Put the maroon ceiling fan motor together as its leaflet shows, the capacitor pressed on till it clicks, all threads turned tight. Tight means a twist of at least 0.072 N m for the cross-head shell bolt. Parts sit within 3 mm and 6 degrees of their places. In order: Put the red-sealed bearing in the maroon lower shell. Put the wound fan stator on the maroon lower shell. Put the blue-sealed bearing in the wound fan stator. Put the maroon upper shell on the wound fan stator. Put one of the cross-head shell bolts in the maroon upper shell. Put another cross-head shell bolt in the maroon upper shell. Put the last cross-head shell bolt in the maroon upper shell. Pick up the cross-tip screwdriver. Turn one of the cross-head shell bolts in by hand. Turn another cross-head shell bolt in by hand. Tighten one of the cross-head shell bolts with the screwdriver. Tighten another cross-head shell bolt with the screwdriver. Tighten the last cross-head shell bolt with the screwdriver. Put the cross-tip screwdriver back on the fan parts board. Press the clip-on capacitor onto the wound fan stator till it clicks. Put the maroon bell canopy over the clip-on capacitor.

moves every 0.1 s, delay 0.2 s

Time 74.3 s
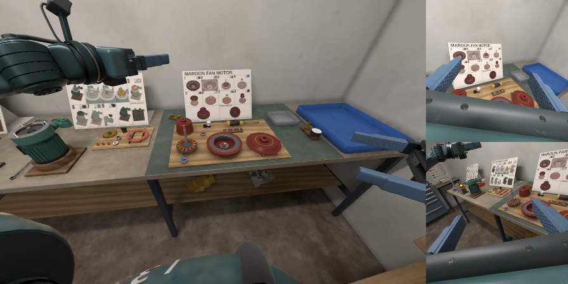C539 R566545296418509556556504583110e615590209 L460517353549508587587497451110e372524263 E512539

hold
R500497500 L500497500
R500490500e500491500 L500490500e500490500
R500482500e500482500 L500482500e500482500
R500478500e500478500 L500478500e500478500
R500480500e500479499 L500480500e500480500
R500485500e498483498 L500484500e500484500
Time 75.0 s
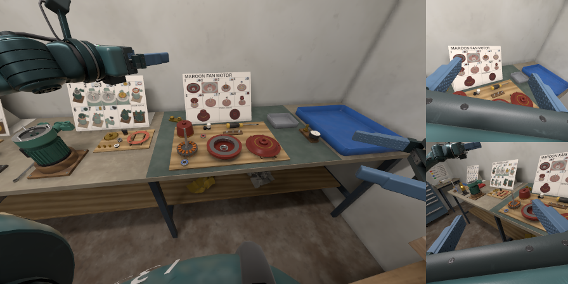C539 R566544296418509556556504583110e616590210 L460516353549508587587497451110e372524263 E512539

R500493500e498492499 Le500492500
R500498500
hold
R500499500
hold
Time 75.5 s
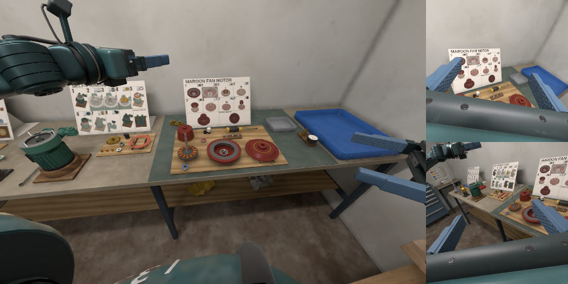C539 R566545296418509556556504583110e615590209 L460517353549508587587497451110e372524262 E512539

hold
B501500501
B503499502
B506498504
B508497506
B509497507
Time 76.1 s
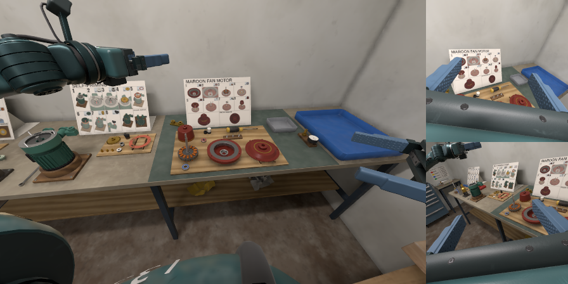C539 R566545296418509556556504583110e615590209 L460517353549508587587497451110e372524263 E512539

B508497506
B507498505
B506498504
B504499503
hold
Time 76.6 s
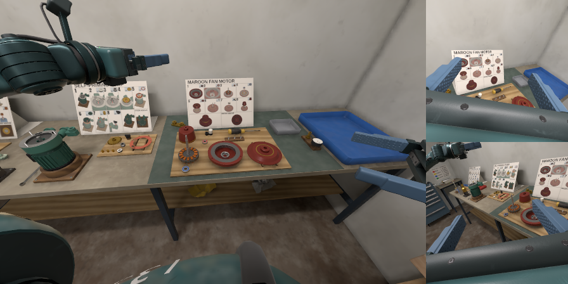C539 R566545296418509556556504583110e615590209 L460517353549508587587497451110e372524263 E512539

hold
hold
hold
hold
hold
hold
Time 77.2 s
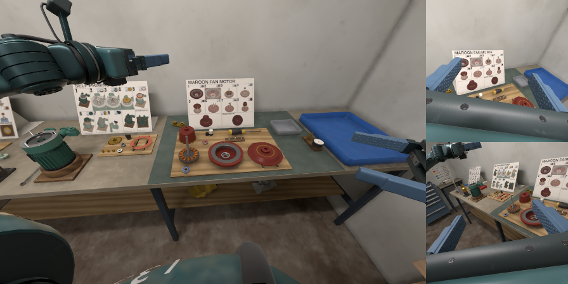C539 R566545295418509556556504583110e615590209 L460517353549508587587497451110e372524263 E512539

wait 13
E489505
E469514
E452522
E452522
E468515
hold
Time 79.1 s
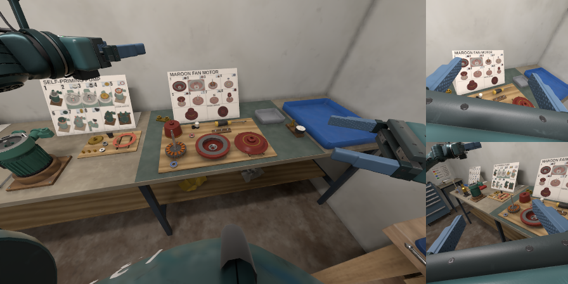C543 R553543306410509542543504590110e616588228 L440515346535508593594497465110e368522243 E503543

hold
hold
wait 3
E495499
E477497
E448492
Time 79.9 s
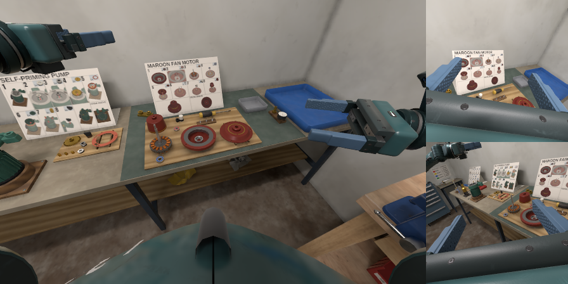C545 R549543309408509537537504593110e615588235 L433514343529508595596497471110e367522236 E500545

E415487
E386482
E365479
E355477
E358478
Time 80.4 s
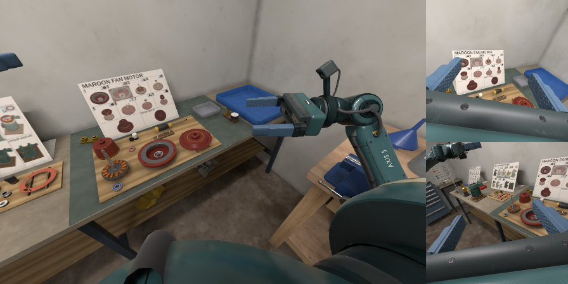C541 R506544321401509492493504600110e599590284 L388516300484508598599497516110e376524175 E474541

E373480
E400484
E434490
hold
hold
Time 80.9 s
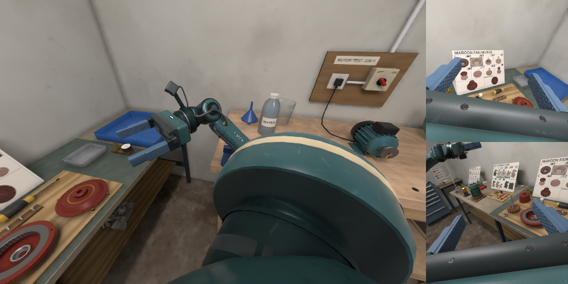C535 R447547304425509434434504575110e543592330 L364519216429508570570497572110e430526109 E437535

hold
hold
hold
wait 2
Re508492505
Re519479511
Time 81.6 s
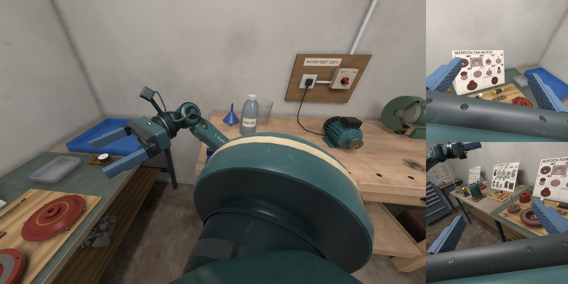C535 R443547301428509431431504572110e537592332 L365519210425508566566497575110e435527105 E434534

Re525469514
Re524467514
Re520467512
R500500500e517467511
Re515468509
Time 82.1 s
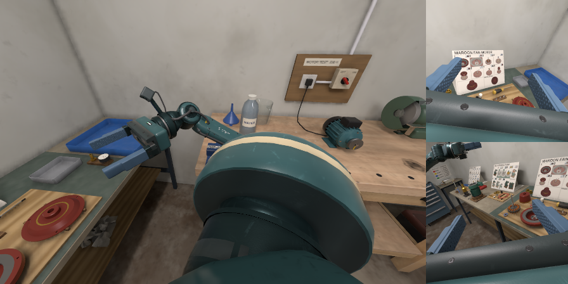C535 R443547301428510431431504572110e548577339 L365519210425508566566497575110e435527105 E434534

Re512470507
Re509472506
Re507474505
Re506477504
hold
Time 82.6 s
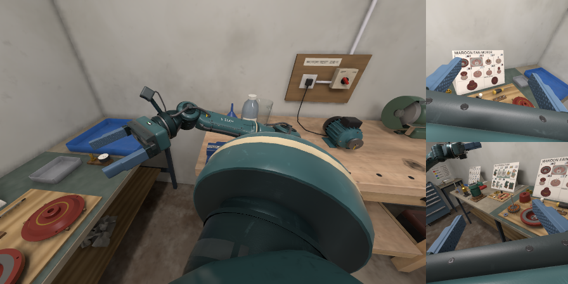C535 R443547301428510431431503572110e555561343 L365519210425508566566497575110e435526105 E434534

Re501492501
hold
hold
hold
B504499503
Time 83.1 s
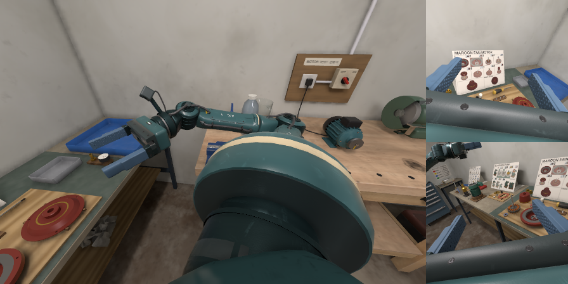C535 R443547301428510431431503572110e556556343 L365519210425508566566497575110e435526105 E434534

B514495510
R499501500 B527491520
B538487529
B548485535
B555483540
B559482544
